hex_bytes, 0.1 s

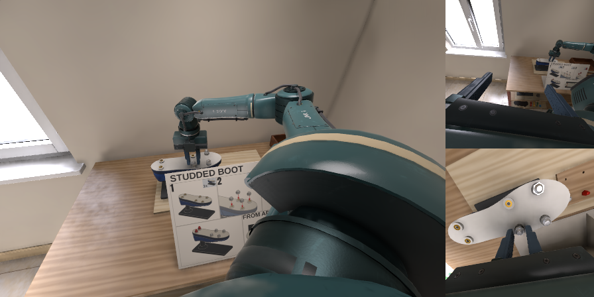R -109 451 503, 0 100 -1, 100 0 7, 25. L -374 31 -198, -15 45 88, 99 13 11, 110. Base. Head -54 38. Camera 631, 0 62 79, 100 0 0

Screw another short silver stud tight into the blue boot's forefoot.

8008018057FC80956CC56800800800800800800000800800800800800
